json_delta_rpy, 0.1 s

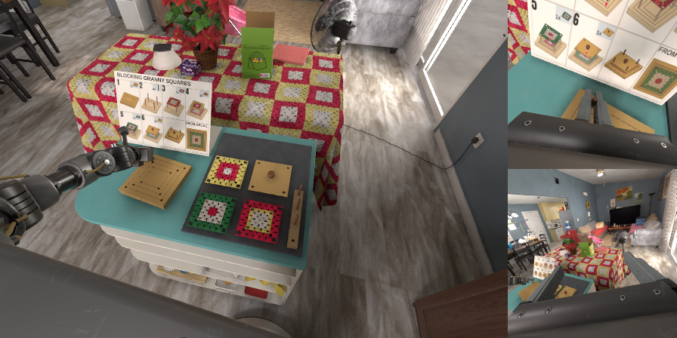R 466 -424 1402, 86 50 -7, 51 -86 6, 110. L 626 595 887, 74 18 -64, 23 -97 0, 7. Base. Camera 122 20 1584, 59 17 -79, 27 -96 0

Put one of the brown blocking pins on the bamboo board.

{"left": {"position": {"x": 1.6, "y": -0.1, "z": -1.6}, "grip": 0.00}}
